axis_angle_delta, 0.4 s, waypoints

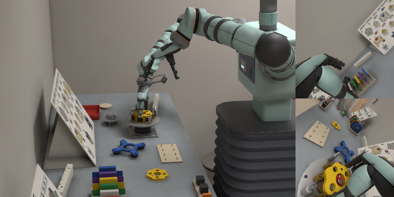R 444 -248 94, 0 0 -100, 43 90 0, 49, tips 13 -2 104, 13 81 106, 6 37 55. L 437 239 404, 0 0 -100, -100 0 0, 81, tips 13 10 103, 18 -89 104, 3 -90 105. Base. Camera 643 1691 859, -11 -93 -34, -99 11 0

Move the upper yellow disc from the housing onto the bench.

right position: 0.0 0.0 3.1; rotation: 0.12 -0.30 0.95 0.1; gripper: 3.4; thumb: 0.0 0.8 0.1; index: 0.0 -0.6 0.1; middle: 0.0 0.1 -0.2
left position: 0.0 0.0 0.0; rotation: 0.02 -1.00 0.00 0.1
base: 0.0 0.0 0.0
